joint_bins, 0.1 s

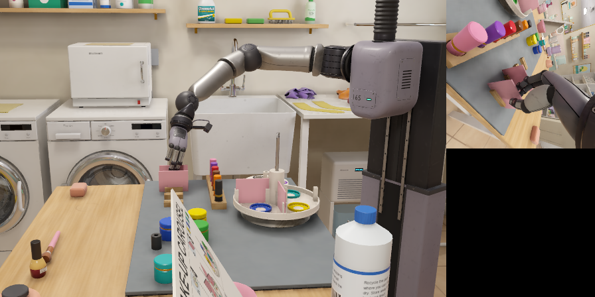R joints 97 50 55 71 -45 -29 -72, 619 -254 64, 27 -16 -95, 50 86 0, 10, tips 13 28 104, 20 51 105, 5 50 105, -8 34 55. Torso joints 833. Base. Camera 1294 948 486, -56 -79 -26, -82 58 1

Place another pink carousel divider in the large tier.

128 128 128 128 128 128 128 20 128 128 128 128 127 128 128 127 128 128 128 128 128 128 128 128
